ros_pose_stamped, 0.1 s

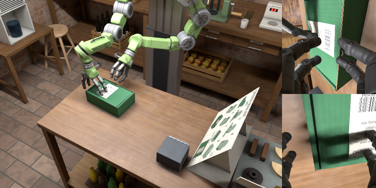R 566 -104 79, 2 16 -99, 8 98 16, 123, tips 18 -70 147, 18 70 147, -18 71 146, -18 -70 146. L 456 -26 113, 78 -8 -62, -62 5 -79, 26, tips 18 21 147, 18 -21 146, -18 -21 147, -18 21 146. Base. Camera 1394 730 1071, -63 -39 -67, -52 85 -1
right_pose: {position: {x: 0.5656, y: -0.1039, z: 0.0792}, orientation: {x: 0.040, y: 0.996, z: 0.080, w: 0.008}}
right_gripper: {position: 0.1232}
right_thumb: {thumb_x: 0.0183, thumb_y: -0.0696, thumb_z: 0.1468}
right_index: {index_x: 0.0184, index_y: 0.0696, index_z: 0.1468}
right_middle: {middle_x: -0.0184, middle_y: 0.0707, middle_z: 0.1464}
right_ring: {ring_x: -0.0184, ring_y: -0.0696, ring_z: 0.1465}
left_pose: {position: {x: 0.4557, y: -0.0261, z: 0.1134}, orientation: {x: -0.607, y: 0.663, z: -0.325, w: 0.293}}
left_gripper: {position: 0.0256}
left_thumb: {thumb_x: 0.0185, thumb_y: 0.0210, thumb_z: 0.1468}
left_index: {index_x: 0.0184, index_y: -0.0206, index_z: 0.1464}
left_middle: {middle_x: -0.0184, middle_y: -0.0212, middle_z: 0.1465}
left_ring: {ring_x: -0.0184, ring_y: 0.0210, ring_z: 0.1465}
base: {forward: 0.0000, left: 0.0000, turn_left: 0.000}

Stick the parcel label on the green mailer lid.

right_pose: {position: {x: 0.5618, y: -0.1065, z: 0.0679}, orientation: {x: 0.044, y: 0.998, z: 0.052, w: -0.003}}
right_gripper: {position: 0.1087}
right_thumb: {thumb_x: 0.0183, thumb_y: -0.0697, thumb_z: 0.1468}
right_index: {index_x: 0.0184, index_y: 0.0598, index_z: 0.1496}
right_middle: {middle_x: -0.0184, middle_y: 0.0537, middle_z: 0.1504}
right_ring: {ring_x: -0.0184, ring_y: -0.0699, ring_z: 0.1464}
left_pose: {position: {x: 0.4576, y: -0.0264, z: 0.1134}, orientation: {x: -0.607, y: 0.664, z: -0.324, w: 0.292}}
left_gripper: {position: 0.0254}
left_thumb: {thumb_x: 0.0185, thumb_y: 0.0196, thumb_z: 0.1468}
left_index: {index_x: 0.0184, index_y: -0.0198, index_z: 0.1464}
left_middle: {middle_x: -0.0184, middle_y: -0.0197, middle_z: 0.1465}
left_ring: {ring_x: -0.0184, ring_y: 0.0193, ring_z: 0.1464}
base: {forward: 0.0001, left: 0.0000, turn_left: 0.000}
